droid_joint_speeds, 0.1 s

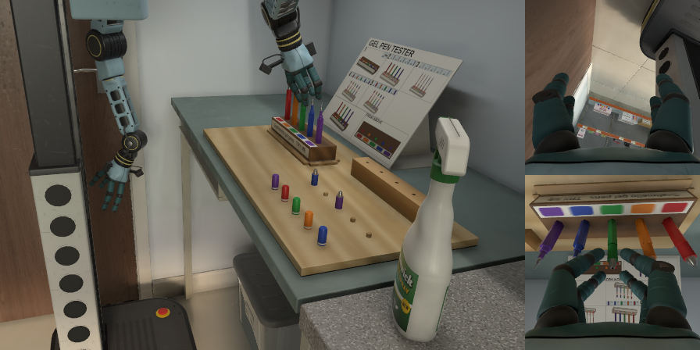R joints 87 40 -110 111 53 -66 -6, 501 -130 1060, 42 -1 -91, 2 100 0, 20, tips 19 -18 131, 19 18 131, -19 18 131, -19 -18 131. L joints -12 21 -51 44 -147 49 -46, -20 283 643, -51 8 -86, 27 -93 -25, 112, tips 19 66 131, 19 -66 131, -19 -66 131, -19 66 131. Torso joints 899. Base. Camera 15 -1149 1323, 32 86 -40, 94 -32 5

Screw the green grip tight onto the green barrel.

[0.13, 0.19, -0.12, -0.25, 1.05, 0.81, -2.72, 0.82, 0.000, 0.000, 0.000, 0.000, 0.000, 0.000, 0.000, 0.000, 0.000, 0.000, 0.000, 0.000, 0.00, 0.00, 0.00, 0.00, 0.00, 0.00, 0.00, 0.00, 0.000, 0.000, 0.000, 0.000, 0.000, 0.000, 0.000, 0.000, 0.000, 0.000, 0.000, 0.000, 0.000, 0.000, 0.000, 0.00]
